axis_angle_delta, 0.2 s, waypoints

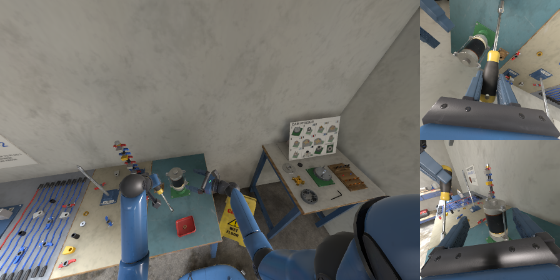R 552 2 218, 49 86 -9, 87 -50 0, 94. L 506 172 305, 51 -5 -86, -25 95 -20, 32. Base. Camera 111 -15 939, 70 -13 -70, -19 -98 0

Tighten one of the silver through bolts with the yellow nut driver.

right position: 0.0 0.0 0.0
left position: 2.6 -3.8 3.3; rotation: 0.26 -0.65 -0.72 11.9; gripper: 0.0
base: 0.0 -0.1 0.0
